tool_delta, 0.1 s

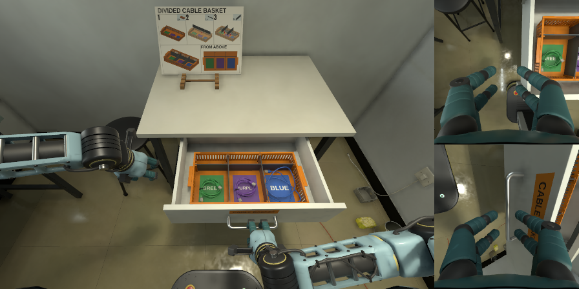R 119 631 146, 0 85 53, 0 -53 85, 27, tips 18 -22 131, 19 21 131, -19 21 131, -19 -21 131. L -223 505 291, 1 95 31, 100 -1 -1, 32, tips 19 24 131, 19 -24 131, -19 -24 131, -19 24 131. Base. Head 0 52. Camera 1326, 0 79 62, 100 0 0

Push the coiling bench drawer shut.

R500500507500500500499t500500500i500500500m500500500r500500500 L500500500500500500501i500500500m500500500 B500500500 E500500
